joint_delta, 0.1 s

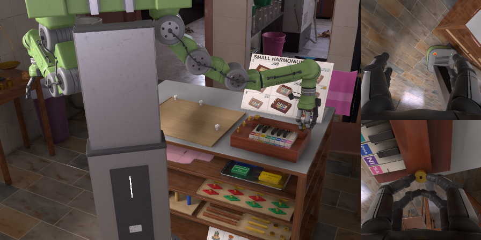R joints 93 38 11 49 138 117 98, 35 -772 893, -6 -4 -100, 64 -77 0, 19, tips 18 -17 146, 18 18 146, -18 4 141, -18 -5 141. L joints 26 -34 89 62 74 -164 139, 398 348 1012, 0 0 -100, 0 -100 0, 126, tips 18 74 147, 18 -74 147, -18 -74 147, -18 74 147. Torso joints 769. Base. Camera -1388 -15 1715, 88 -13 -45, -16 -99 -4

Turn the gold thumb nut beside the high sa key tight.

R499505491506483519654485t501529484i500462478m500477486r500524485 L500500499500500500500500 B500500500
